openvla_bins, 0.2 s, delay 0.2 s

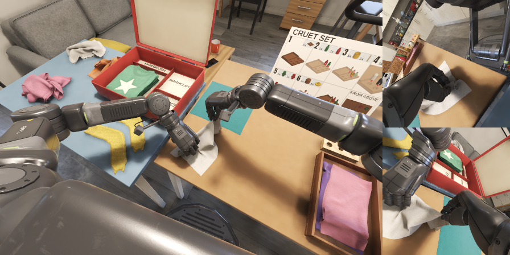R 85 -38 626, 1 55 84, -72 -58 39, 0, tips 14 42 125, 22 52 126, 3 50 127, -13 47 122, -28 49 109. L -21 88 651, 16 46 87, -63 -63 45, 1, tips 16 -42 122, 21 -56 125, 4 -58 124, -13 -54 122, -28 -56 109. Base. Head 20 54. Camera 608, -1 -55 -84

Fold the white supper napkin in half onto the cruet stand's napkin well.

126 125 126 128 128 128 0 128 128 128 128 128 128 128 128 128 128 128 128 128 128 128 128 126 122 128 128 128 0 128 128 128 128 128 128 128 128 128 128 128 128 128 128 128 128 128 128 128 128
